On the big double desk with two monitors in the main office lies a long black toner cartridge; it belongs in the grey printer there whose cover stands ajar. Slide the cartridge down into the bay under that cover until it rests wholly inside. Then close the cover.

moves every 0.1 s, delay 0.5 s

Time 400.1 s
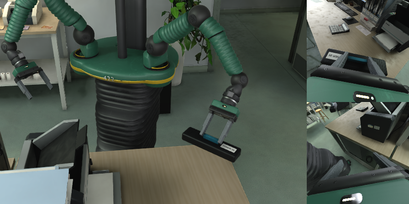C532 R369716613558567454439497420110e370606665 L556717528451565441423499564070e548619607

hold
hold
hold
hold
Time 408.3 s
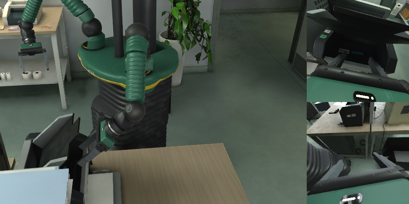C532 R347716669527567431408497461110e374606714 L435711499426567491489500599081e486623571

L487456500500501497500
L477468499501501497500
L468488497
L465504496
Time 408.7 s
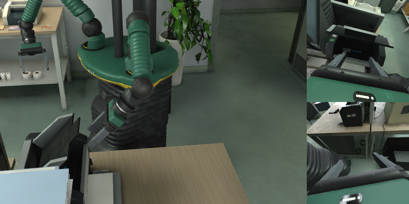C532 R347716669527567431408497461110e374606714 L444691499432572492489500599081e486614578

L472509497
L482506499
hold
L499499501
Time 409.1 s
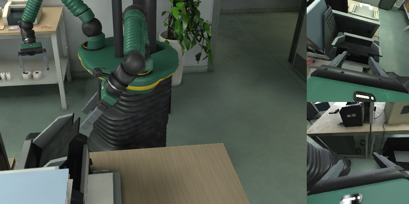C532 R347716669527567431408497461110e374606714 L439673499436576493490500599081e482611581

hold
hold
hold
hold
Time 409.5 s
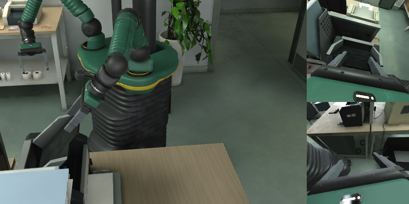C532 R347716669527567431408497461110e374606714 L427675498436577494490500599081e477613579

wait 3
L505504501
L509509502
L513514502
L516519503
L518527503
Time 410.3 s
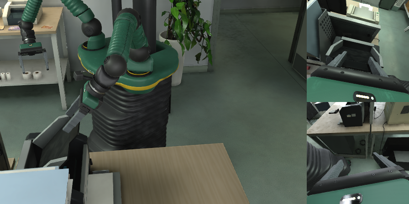C532 R347716669527567431408497461110e374606714 L426676498436577494490500599081e477613579

L520534503500500501500
L520539503
L518542502499500501500
L513543502
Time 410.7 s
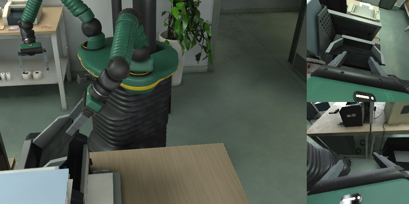C532 R347716669527567431408497461110e374606714 L429680498436576493490500599081e479614579

L510543502
L507537501500500500500
L504531501
L501523501
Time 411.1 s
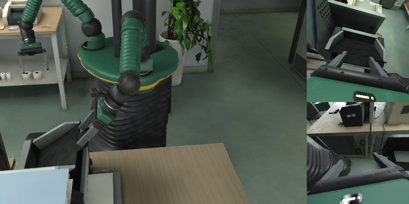C532 R347716669527567431408497461110e374606714 L437694499435576494490500600081e482616577

L500517501
L500513501500499501500
L500510501
L500506501
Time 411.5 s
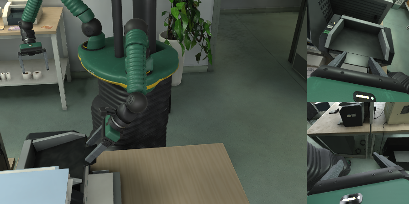C532 R347716669527567431408497461110e374606714 L441712499434575493490500600081e485622572

hold
hold
hold
L503499500
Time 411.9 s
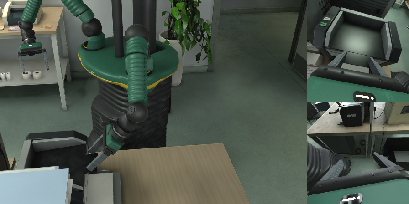C532 R347716669527567431408497461110e374606714 L441720499434575493490500600081e486626569

L506493501500500499529
L510482501
L516472502
L524467504
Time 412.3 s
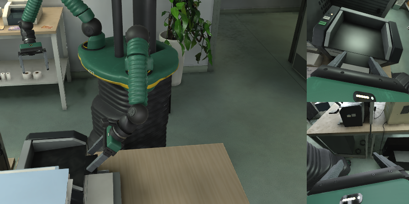C532 R347716669527567431408497461110e373606714 L441721499433574493489500599081e486626568

L529466505
L529469504
L525475504
L518482503
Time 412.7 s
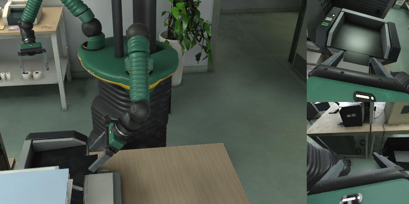C532 R347716669527567431408497461110e374606714 L444717499434574493489500599109e486624570

L511488502
hold
L501497501
hold
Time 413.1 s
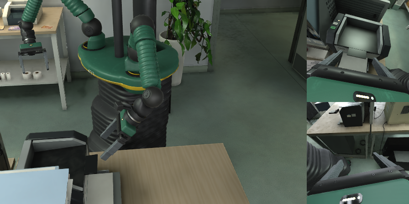C532 R347716669527567431408497461110e374606714 L456704501434574492489501599110e490618574

hold
hold
hold
hold
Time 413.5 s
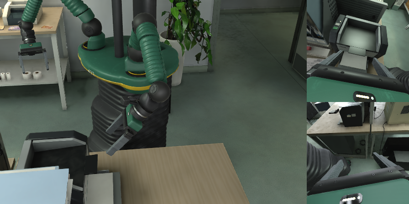C532 R347716669527567431408497461110e374606714 L460700501434574493489500599110e492617576

hold
hold
hold
hold
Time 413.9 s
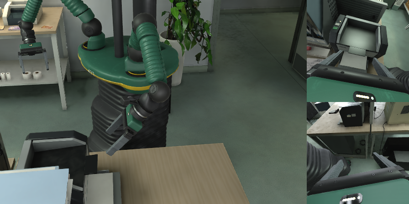C532 R347716669527567431408497461110e374606714 L460700501434574493489500599110e492617576

hold
hold
hold
hold
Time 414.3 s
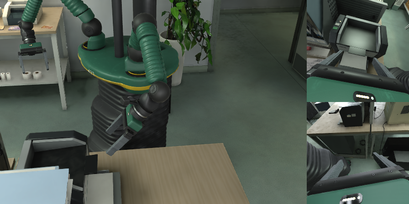C532 R347716669527567431408497461110e374606714 L460700501434574493489500599110e492617576

done
